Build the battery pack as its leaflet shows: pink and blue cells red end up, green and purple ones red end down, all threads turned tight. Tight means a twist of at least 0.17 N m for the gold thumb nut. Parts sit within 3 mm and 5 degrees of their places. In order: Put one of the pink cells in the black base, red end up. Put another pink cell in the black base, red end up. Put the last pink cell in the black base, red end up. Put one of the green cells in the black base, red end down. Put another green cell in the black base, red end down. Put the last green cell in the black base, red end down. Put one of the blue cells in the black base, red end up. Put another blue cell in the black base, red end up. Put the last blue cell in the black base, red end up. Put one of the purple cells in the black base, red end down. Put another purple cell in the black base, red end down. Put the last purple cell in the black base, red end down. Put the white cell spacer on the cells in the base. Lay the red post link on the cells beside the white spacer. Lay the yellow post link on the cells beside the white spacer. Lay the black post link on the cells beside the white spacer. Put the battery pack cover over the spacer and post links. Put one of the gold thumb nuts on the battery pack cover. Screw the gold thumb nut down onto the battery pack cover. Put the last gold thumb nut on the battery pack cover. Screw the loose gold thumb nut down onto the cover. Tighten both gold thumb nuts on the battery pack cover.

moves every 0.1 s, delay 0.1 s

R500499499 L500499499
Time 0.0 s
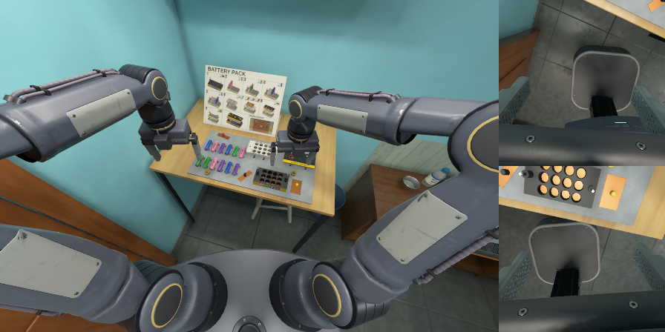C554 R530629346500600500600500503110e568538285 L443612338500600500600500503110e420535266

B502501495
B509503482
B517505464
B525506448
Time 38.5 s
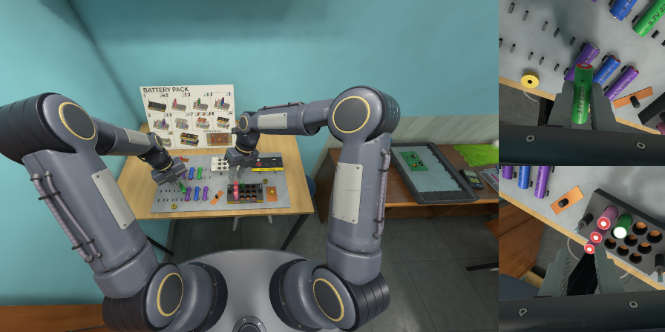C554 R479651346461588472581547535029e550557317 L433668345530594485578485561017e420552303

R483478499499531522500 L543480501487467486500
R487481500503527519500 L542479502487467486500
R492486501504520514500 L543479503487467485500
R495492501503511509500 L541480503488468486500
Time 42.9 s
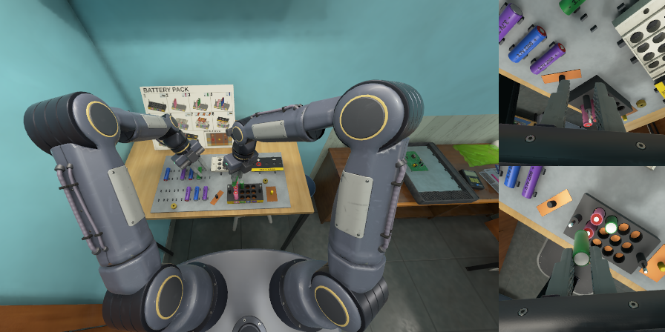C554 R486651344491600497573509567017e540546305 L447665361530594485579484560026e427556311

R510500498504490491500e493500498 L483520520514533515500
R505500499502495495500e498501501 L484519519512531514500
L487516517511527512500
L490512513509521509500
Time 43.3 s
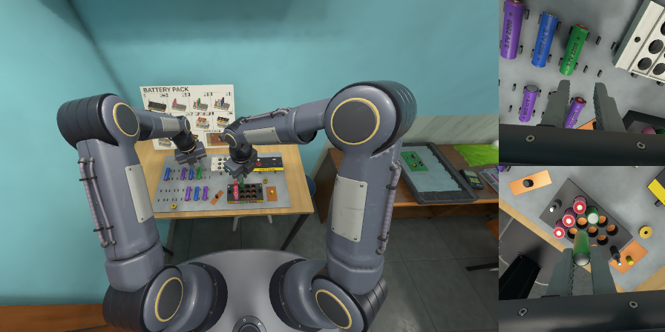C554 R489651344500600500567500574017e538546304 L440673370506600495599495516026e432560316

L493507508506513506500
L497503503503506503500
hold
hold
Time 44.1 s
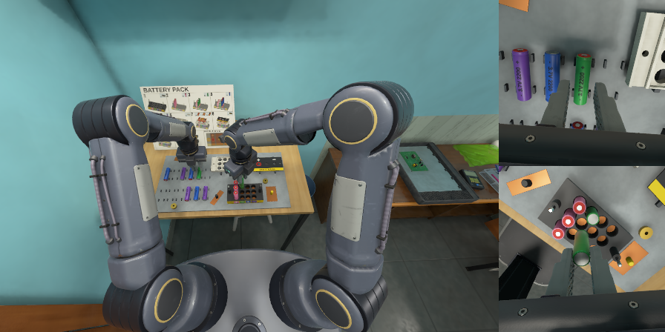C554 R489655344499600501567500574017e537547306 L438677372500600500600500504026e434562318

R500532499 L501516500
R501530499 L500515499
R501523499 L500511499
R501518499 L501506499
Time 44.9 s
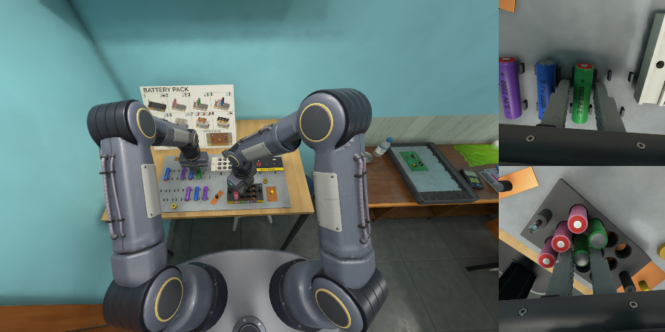C554 R489672344499600501567500574017e530554313 L438684372500600500600500504026e434566321

hold
R500500499500500501510 L501499500500500500474
R500500499500500501506
hold
hold
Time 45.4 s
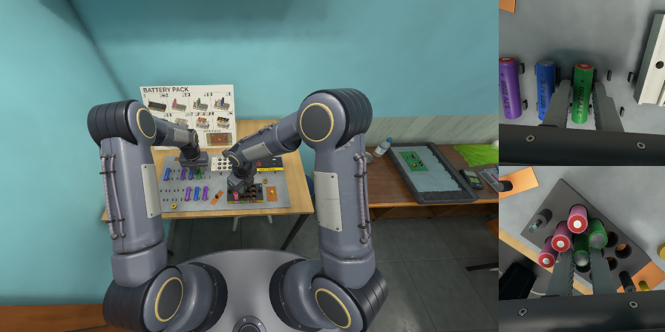C554 R489672344499600501567500574027e530554313 L438684372500600500600500504017e434566321

hold
R501499499
R501494499 L500494498
R500486499 L501485498499499500500
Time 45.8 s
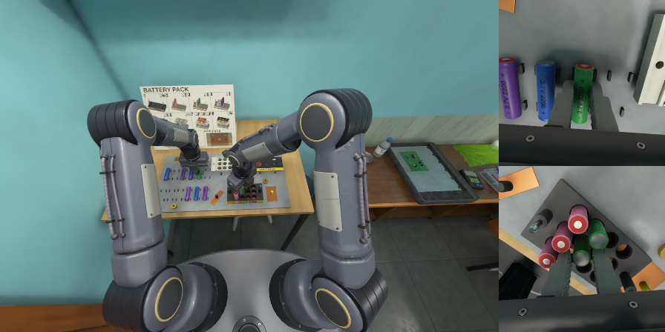C554 R489670344499600501567501574023e531553312 L438683372500600500600500504017e434565321

R497476498494503503500 L506477494497492497500
R492467497484508507500 L512474487493482492500
R488466497478514512506 L518475481490474488500
R484468498477520516500 L521477479487468486500
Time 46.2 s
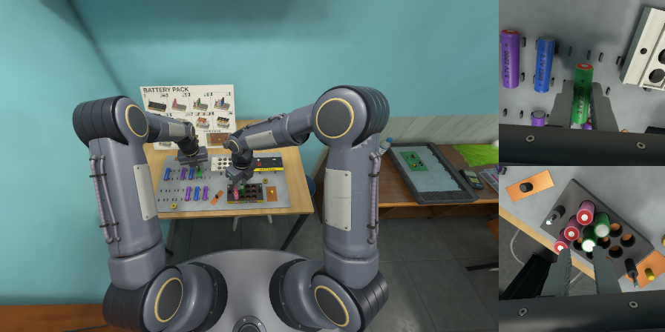C554 R485658343485597479576525560025e540553314 L443673366514599491594490533017e432560316

R482473499481525518500 L522479478486467486500
R481475502486529520500 L522480478487467486500
R481476504492531522500 L523480478487467485500e490491489
R482477506499531523500 L523480480487467485500
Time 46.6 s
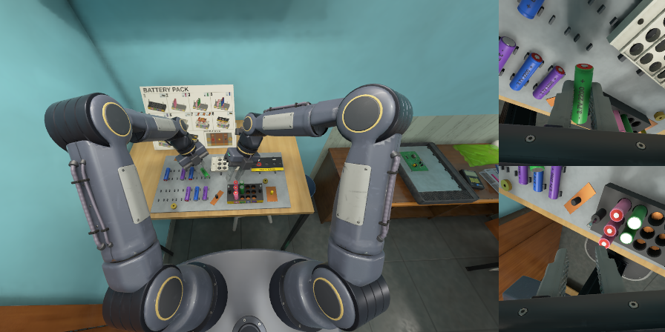C554 R477647345448582478580556520029e553554315 L453665358540590486563484576017e427556311

R486481506503527520500 L522479481486467485500
R491486505504520515500 L521479482487467486500
R495492503503512509500 L520480483488469486500
R498496501 L518481484489471487500
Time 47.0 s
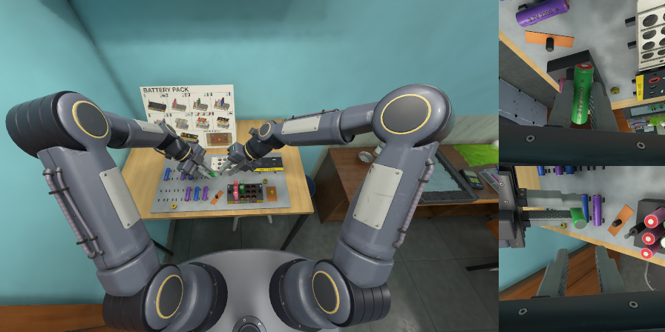C554 R473643347430571497571570503029e564553311 L461656351563578495519492598017e422551304

L514485487490476489500
R500499499500500501500 L510489491493483492500
L506493495496490496500
hold
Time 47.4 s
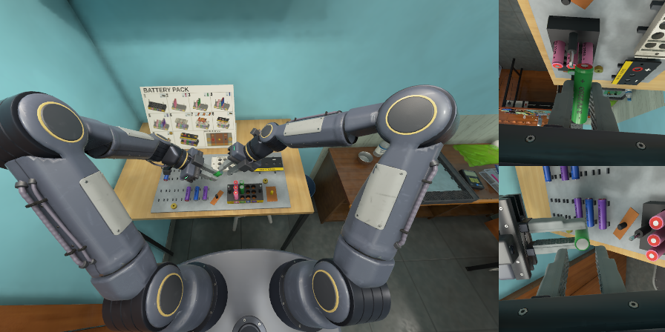C554 R473642347429571497570571503029e564553311 L465652348570571503496500600017e419548299

L501499498
hold
hold
R495505499
R490510498
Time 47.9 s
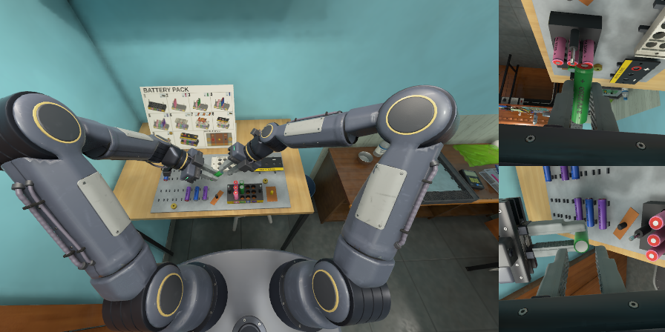C554 R472643347429570497570571503029e564554312 L465652348570571503496500600017e419548298

R488512499
R489510499500500500471
R493506499 L501499499
hold
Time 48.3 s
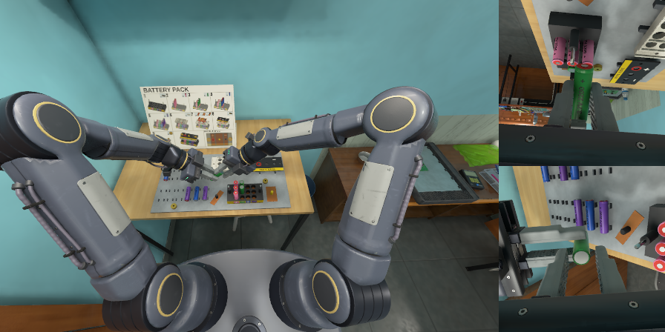C554 R468648347429571497570571503029e561557316 L465652348570571503496500600017e419548298

hold
hold
hold
L500500499500500500512
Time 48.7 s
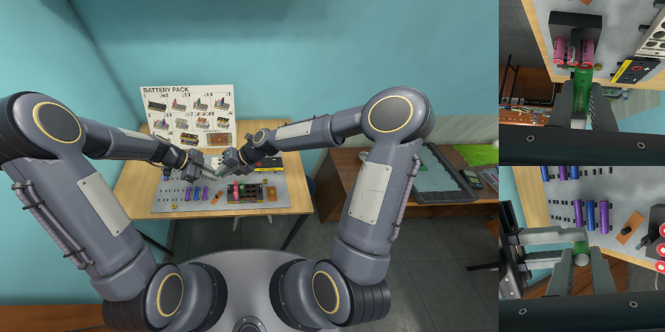C554 R468648347429571497571571503017e561557316 L465652348570571503496500600017e419548298

hold
hold
hold
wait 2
R501499498501499500500 L500498499
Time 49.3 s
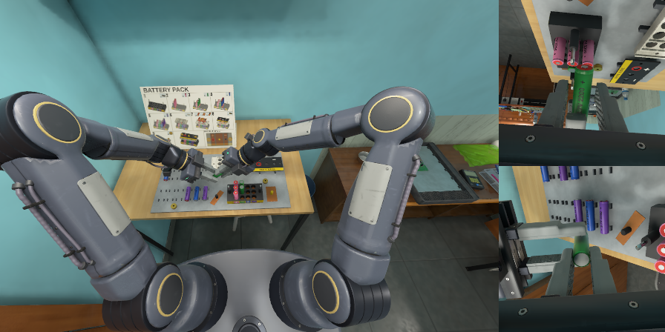C554 R468648347429571497571571503017e561557316 L465652348570571503496500600029e419548298

R504500497502497497500 L493493499
R507501495503493493500 L484489500501503501497
R512502493506487488500 L472494503505512505500
R517503491508483483500 L461504508509522509500
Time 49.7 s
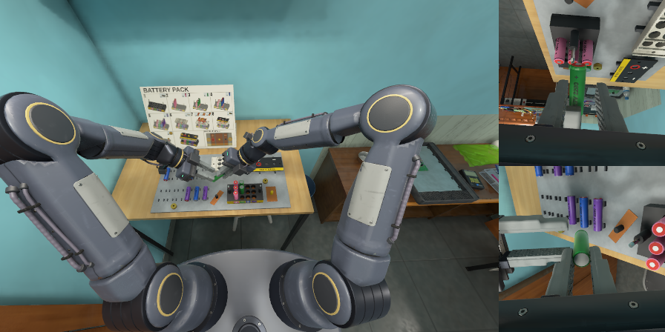C554 R470648345437577493576563515017e557553313 L458650349568573500504497600029e418548297

R521504490509480479500 L456514512511528512500
R523504489510477477500 L454520514512531514500
R525503490511476476500 L454522515513533515500
R525502490511477477500 L454522516514533515500
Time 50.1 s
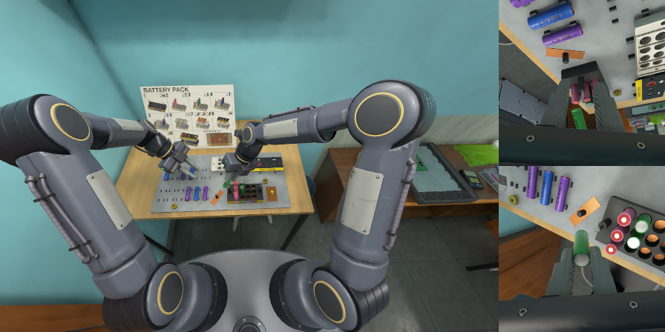C554 R480650341468594490582533548017e546547306 L439657354550586487548485586026e418554305

R523502491510479478500 L455521516514533515500
R520501493509481481500 L455521517513533515500
R515501495507486486500 L454521518513533515500
R510500496505490491500 L454521519513534515500
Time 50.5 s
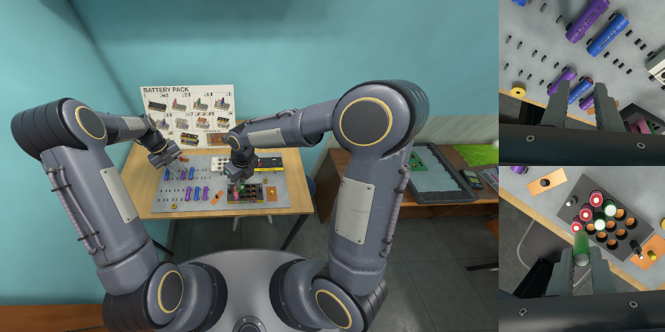C554 R488651339496600498571504571017e539543301 L419667362523596487586486550026e417560311

R505500497502495495500 L458518518513531514500
L463516516512527512500
L472511512509521509500
L482507508506514507500
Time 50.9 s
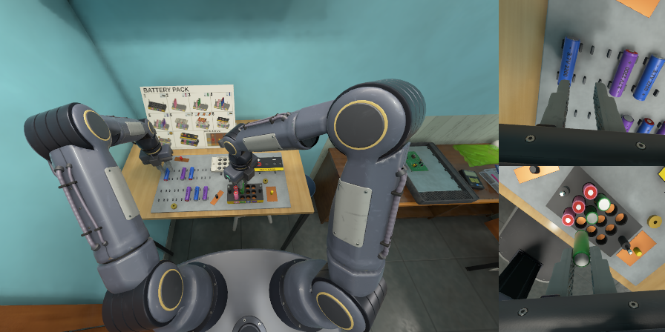C554 R489651338500600500567500574017e537543300 L403674369503600497599497511026e415563313

L492503504503507504500
hold
hold
hold
hold
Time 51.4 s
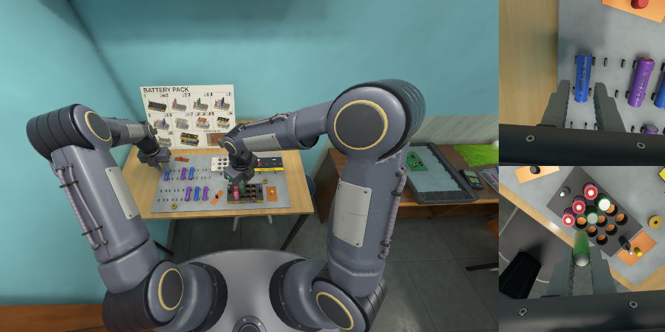C554 R489651338500600500567500574017e537543300 L401675370500600500600500504026e415564313

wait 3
R501508499 L501504499
R501519499 L501511499
R501530499 L501516499
R500532499 L501517499
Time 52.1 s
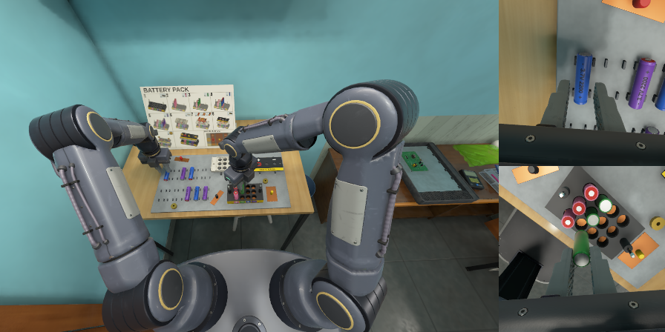C554 R489657338500600500567500574017e534546304 L401678370500600500600500504026e414566315

R500528499 L501514499
R501523499 L501511499
R502519499 L501505499
R501515499 L501501499
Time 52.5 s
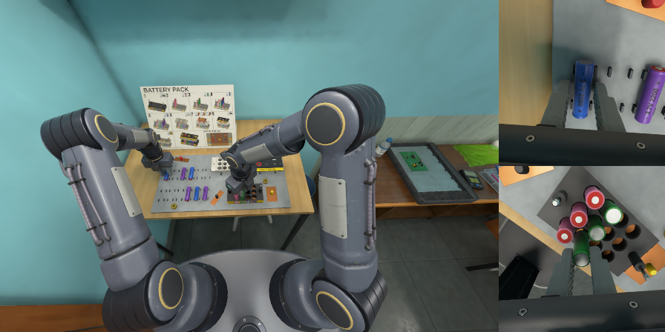C554 R489670338500600500567500574017e530550308 L401684370500600500600500504026e414569317

R501508499
hold
hold
hold
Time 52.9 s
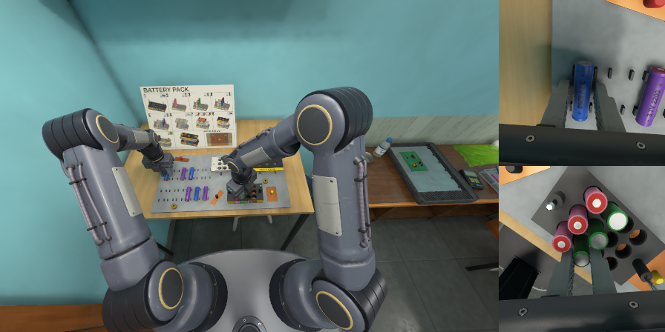C554 R489672338500600500567500574017e529551309 L401684370500600500600500504026e414569317

hold
R501499499500500500510 L501499499500500500474
R501499499500500500506
hold
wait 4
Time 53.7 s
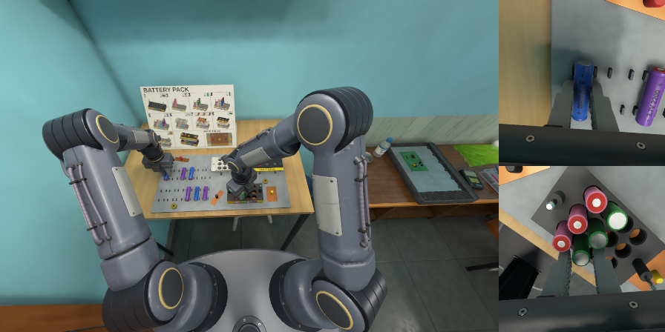C554 R489672338500600500567500574023e529551309 L401684370500600500600500504017e414569317

hold
R500495499 L501494499
R500486499500501501500 L502485499500499500500
R497476500495504504507 L512477495498493497500
R493468501488510509500 L527473488494483492500
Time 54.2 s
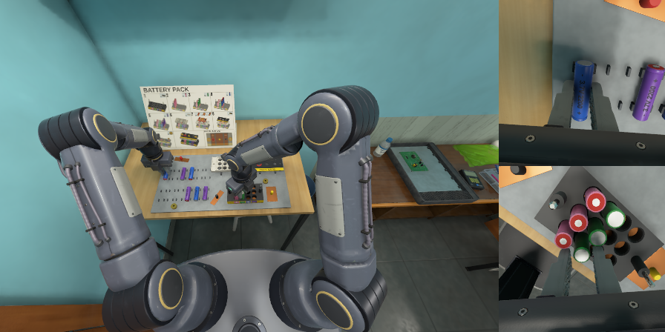C554 R488665338496600495570506571023e532550308 L404678369503600498599497512017e415566315

R488466504483516514500 L541474484490474489500
R484469505481521517500 L549477481487469487500
R482474507484525520500 L552479480486468485500
R480475509488528522500 L553479479486467485500
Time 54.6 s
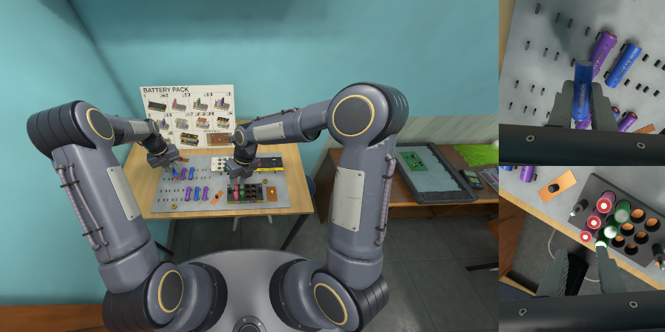C554 R482654341471593478582536545030e546551312 L422670362523597487586486550017e418560312

R481476510492528523500 L552479480487467485500
R483477511496528523500 L552479481487466485500
R487481511499525521500 L553478482487466485500
R491486508501518516500 L553478482487466485500
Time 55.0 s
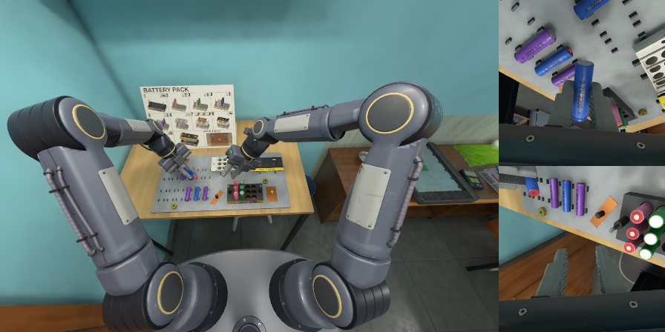C554 R474644345436577490576564509030e559552311 L443661354549586487549485586017e419555306

R495492505501510510500 L550479484487467485500
R498496501501504504500 L545480486488470486500
L536484489490476489500
L526488491493482492500
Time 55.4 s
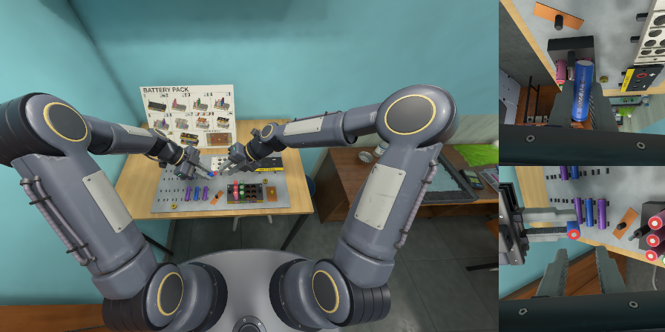C554 R473642347429571497571571503030e564553311 L462653349568574499505497600017e419549300

L515493495496490495500
hold
L501499499500499500500
hold
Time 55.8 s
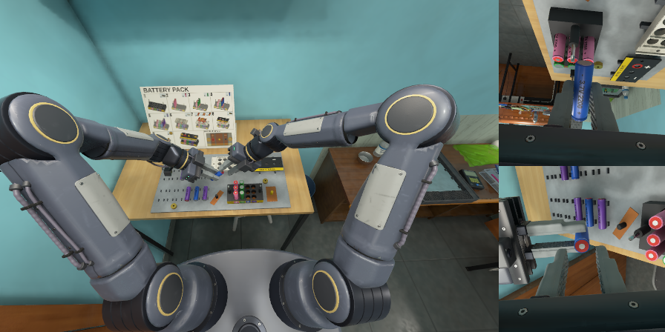C554 R473642347429571497571571503030e564553311 L466652348571571503496500600017e418548298

hold
R495505499
R490510499 L501499499
R488512499
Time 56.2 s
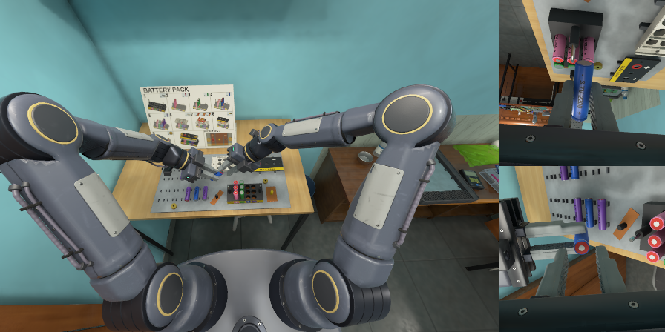C554 R471645347429571497571571503030e562554313 L466652348570571503496500600017e418548298

R489510499500500500470
R494506499
R498502499
hold
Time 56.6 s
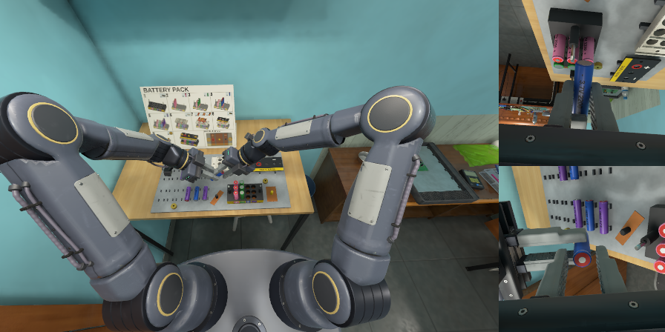C554 R468648347429571497571571503030e560556316 L466652348570571503496500600017e419548298

hold
hold
L500499499500500500512
hold
hold
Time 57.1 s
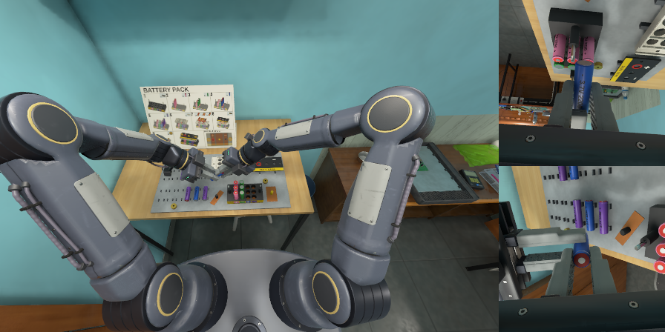C554 R468648347429571497571571503017e560556316 L466652348570571503496500600017e419548298

hold
hold
hold
R501500499 L499499499
R505500499502497497500 L493494499501501500500
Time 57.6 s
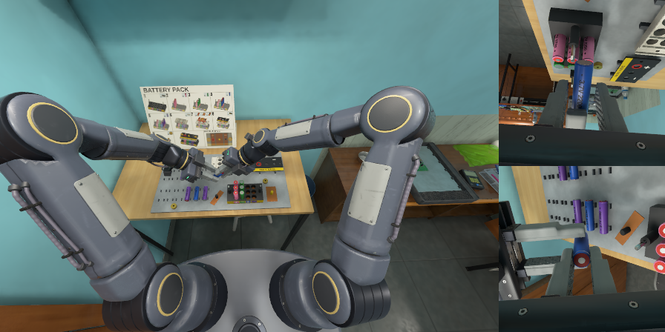C554 R468648347429571497571571503017e560556316 L466652348570571503496500600029e418548298

R509501499504493493500 L486490500502504501500
R515501500506487487500 L479495504505513506497
R521503501508483483500 L474505510509523510500
R527503503509480480500 L474515514511529513500
